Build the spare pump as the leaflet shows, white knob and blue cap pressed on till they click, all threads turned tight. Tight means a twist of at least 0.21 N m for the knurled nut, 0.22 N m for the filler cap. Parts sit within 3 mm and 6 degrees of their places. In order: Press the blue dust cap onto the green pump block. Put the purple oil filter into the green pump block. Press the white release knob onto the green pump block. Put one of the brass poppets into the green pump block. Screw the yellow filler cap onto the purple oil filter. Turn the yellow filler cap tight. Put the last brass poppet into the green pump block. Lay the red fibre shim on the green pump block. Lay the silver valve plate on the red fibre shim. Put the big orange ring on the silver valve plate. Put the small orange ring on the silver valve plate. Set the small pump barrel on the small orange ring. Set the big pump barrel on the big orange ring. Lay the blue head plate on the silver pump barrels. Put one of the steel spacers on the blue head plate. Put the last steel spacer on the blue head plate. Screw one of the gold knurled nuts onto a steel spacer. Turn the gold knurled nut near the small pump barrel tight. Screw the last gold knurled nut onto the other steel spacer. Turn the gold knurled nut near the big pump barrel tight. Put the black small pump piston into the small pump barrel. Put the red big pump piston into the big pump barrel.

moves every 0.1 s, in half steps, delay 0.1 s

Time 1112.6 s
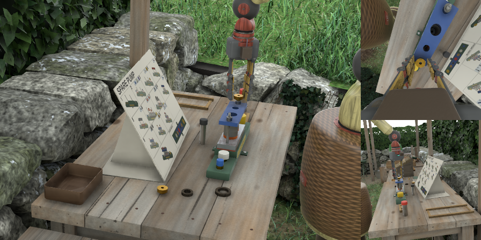C522 R554655700500600500404500473039e628515679

hold
R502498501500500500481
hold
hold
hold
hold
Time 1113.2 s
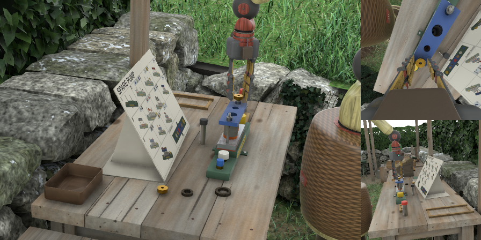C522 R554655700501600500404501473034e628515679

hold
hold
hold
hold
hold
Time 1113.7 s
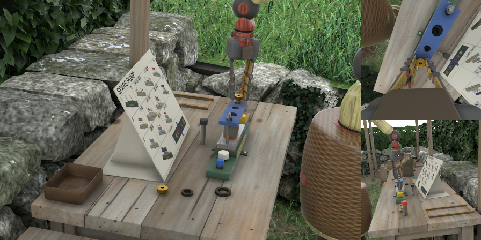C522 R554655700501600500404501473028e628515679

R503496500499524502500
R503496500500568503500
R501496498502598501500
R501496498499606502500
R503496500499608502500
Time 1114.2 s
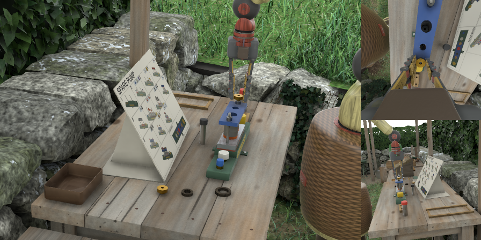C522 R554655700501600500403500526028e628515679

R501496498500610503500
R501496498500610503500
R501496498500608503500
R501496498500608503500
R501496498500608503500
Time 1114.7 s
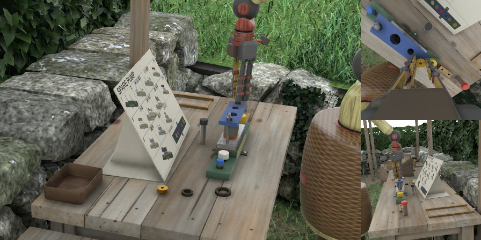C522 R554655700501600500471500596028e628515679

R501496498502608501500
R501496498502610501500
R501496498502610501500
R501496498502608501500
R501496498502608501500
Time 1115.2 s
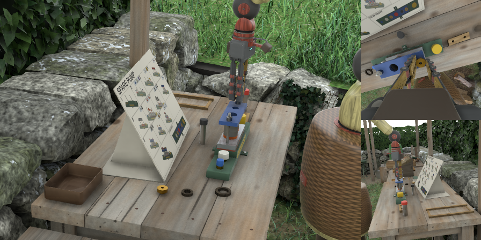C522 R554655700500600500566500575028e628515679

R500496497500608503500
R500496497500608503500
R500496497499608502500
R500496497499610502500
R500496497500610503500
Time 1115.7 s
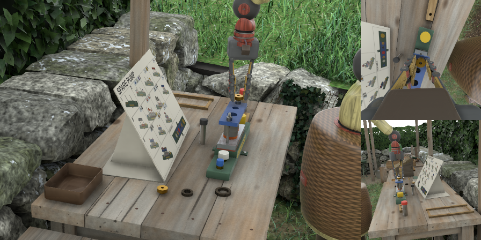C522 R554655700501600500599499483028e628515679

R500496497500608503500
R500496500500608503500
R500496500500608503500
R500494500500608503500
R500494500500586503500
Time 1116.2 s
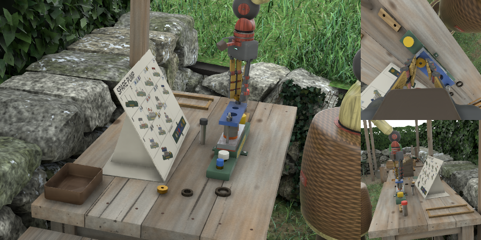C522 R554655700501600500537499407028e628515679

R500494500502542501500
hold
hold
R500494500502500501511
hold
hold
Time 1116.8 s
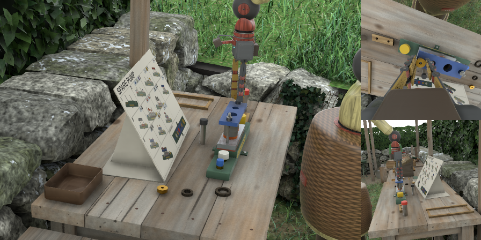C522 R554655700501600500509500400028e628515679

hold
hold
hold
R503498500500492500500
R503498500500454500500
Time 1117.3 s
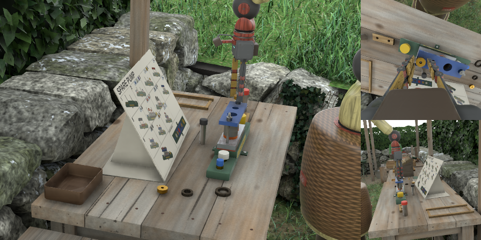C522 R554655700500600500512500401039e628515679

R503498500500414500500
R503498500500396500500
R503498500500392500500
R503498500500392500500
R502498501498392499500
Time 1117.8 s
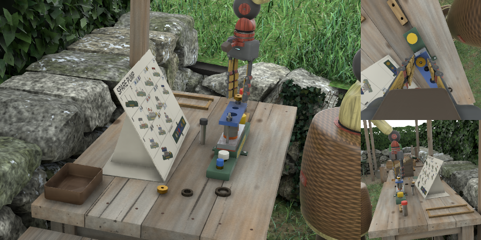C522 R554655700500600500586500449039e629515679

R502496501500392497500
R502496501500392500500
R503498500500390500500
R504498501500390500500
R503498500500392500500
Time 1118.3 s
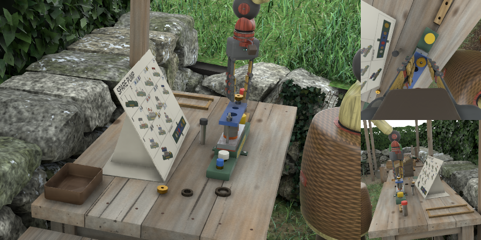C522 R554655700500600500588500547039e628515679

R502496501500392500500
R502496501500392500500
R502498501500392500500
R503498500500392500500
R503498500501392498500
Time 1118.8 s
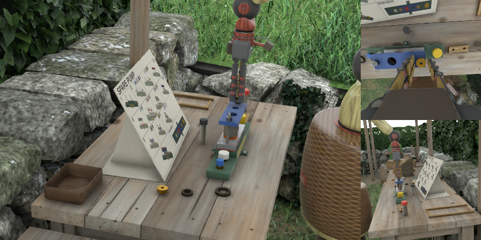C522 R554655700500600499507501600039e628515679

R503496500503392500500
R500496500500392500500
R502498501500392500500
R502498501500390500500
R503498500500390500500
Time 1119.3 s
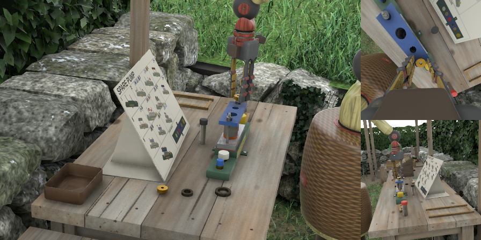C522 R554655700500600500419500558039e628515679

R503496500500392500500
R503496500500392500500
R502496501500400500500
R502498501500438500500
R503498500500478500500
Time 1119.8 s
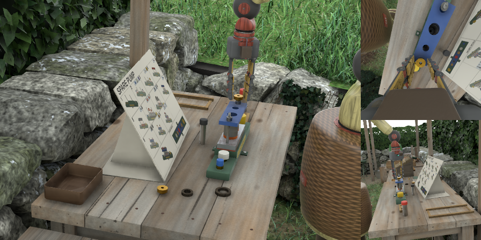C522 R554655700500600500403500475039e628515679

hold
R503496500500500500481
hold
R500498500
hold
hold
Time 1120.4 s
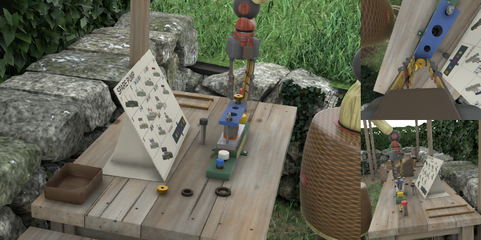C522 R554655700500600500404500473029e628515679

hold
hold
hold
R500498500502508501500
R500498500502544501500
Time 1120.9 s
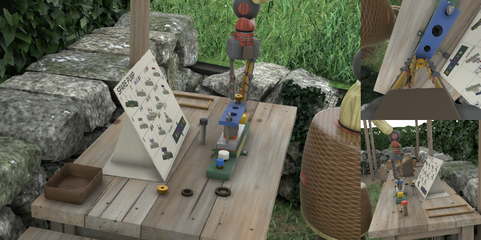C522 R554655700500600500403500474028e628515679

R500498500499586502500
R502498501499606502500
R502496501499610502500
R502496501500608503500
R503496500502608501500
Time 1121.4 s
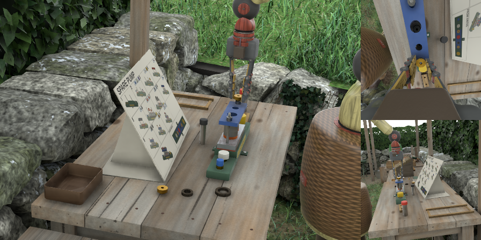C522 R554655700500600500416501554028e628515679

R503496500502608501500
R503496500500608503500
R503496500500610503500
R503496500502610501500
R501496498500608500500
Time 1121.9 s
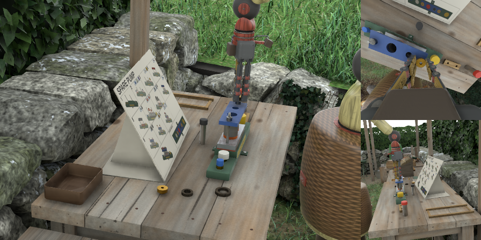C522 R554655700500600500502500600028e628515679

R501496498500608500500
R501496498500608500500
R501496498500608500500
R501496498500608500500
R501496498502610501500
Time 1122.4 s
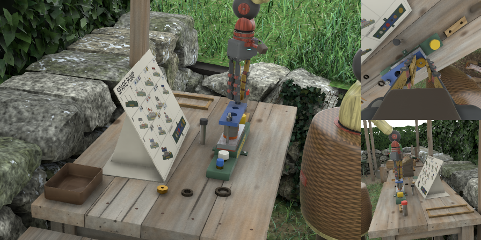C522 R554655700500600500586500552028e628515679

R501496498502610501500
R501496498499608502500
R500496497499608502500
R500496497500608503500
R500496497500608503500
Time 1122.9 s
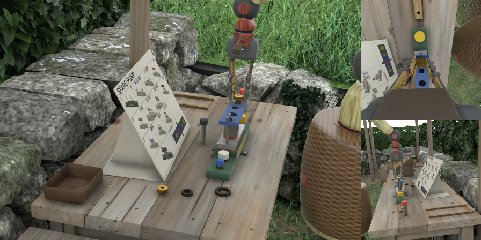C522 R554655700501600500589499454028e628515679

R500496497500608503500
R500496497500610503500
R500496497500602503500
R498496499500564503500
hold
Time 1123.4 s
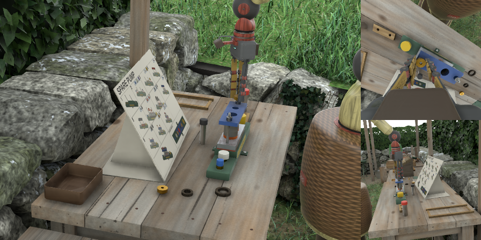C522 R554655700501600499514499401028e628515679

hold
R498496499502500501500
hold
hold
R498496499502498501511
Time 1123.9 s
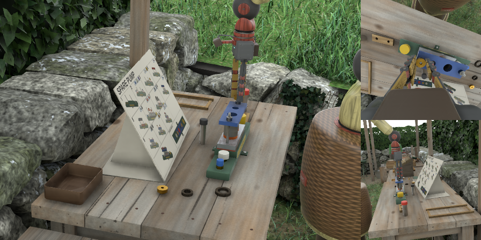C522 R554655700501600500509500400028e628515679

hold
hold
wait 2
R503496500
hold
hold
